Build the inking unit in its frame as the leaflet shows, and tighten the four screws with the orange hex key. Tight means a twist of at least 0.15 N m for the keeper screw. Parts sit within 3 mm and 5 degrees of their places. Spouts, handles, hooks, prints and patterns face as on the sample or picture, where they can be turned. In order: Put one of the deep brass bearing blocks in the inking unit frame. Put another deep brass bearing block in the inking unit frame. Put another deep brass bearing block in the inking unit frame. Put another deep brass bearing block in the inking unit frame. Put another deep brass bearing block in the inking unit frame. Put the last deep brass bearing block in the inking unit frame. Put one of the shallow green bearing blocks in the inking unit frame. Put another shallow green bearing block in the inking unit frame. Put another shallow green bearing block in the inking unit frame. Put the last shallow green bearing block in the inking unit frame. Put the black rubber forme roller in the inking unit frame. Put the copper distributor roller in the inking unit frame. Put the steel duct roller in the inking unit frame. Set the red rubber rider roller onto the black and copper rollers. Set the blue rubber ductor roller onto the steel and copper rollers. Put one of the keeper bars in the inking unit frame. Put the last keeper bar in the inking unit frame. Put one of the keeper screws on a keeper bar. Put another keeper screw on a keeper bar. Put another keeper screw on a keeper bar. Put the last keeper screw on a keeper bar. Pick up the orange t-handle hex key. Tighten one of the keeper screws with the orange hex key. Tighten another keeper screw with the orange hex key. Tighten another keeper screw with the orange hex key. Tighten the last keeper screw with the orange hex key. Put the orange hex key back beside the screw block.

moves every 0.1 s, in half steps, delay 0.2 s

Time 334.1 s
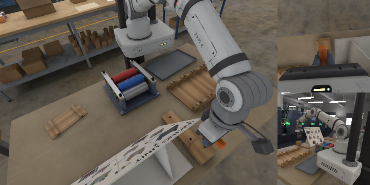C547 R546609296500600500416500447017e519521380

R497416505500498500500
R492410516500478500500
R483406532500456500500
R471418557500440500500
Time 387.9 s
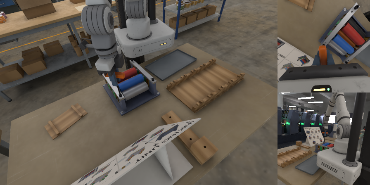C547 R470593349500600500544500590017e482473419

R500500500497608501500
R500500500499600502500
R500500500500562500500
R500500500500522500500
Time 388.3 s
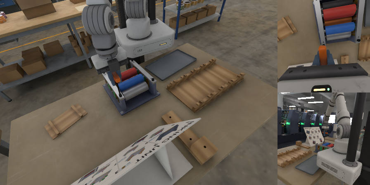C547 R470593349500600500595500530017e482473419

hold
hold
R500494500
R500488500500492500500
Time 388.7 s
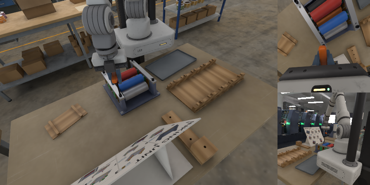C547 R470593349500600500599500512017e482473419

R500490500500454500500
R500496500500412500500
R500500500501394498500
R500500500501392498500
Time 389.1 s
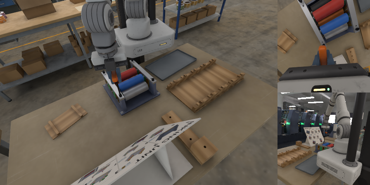C547 R470591349500600500594500535017e482472420

R498500499500390500500
R498500499500390500500
R500500500501390498500
R500500500501390498500
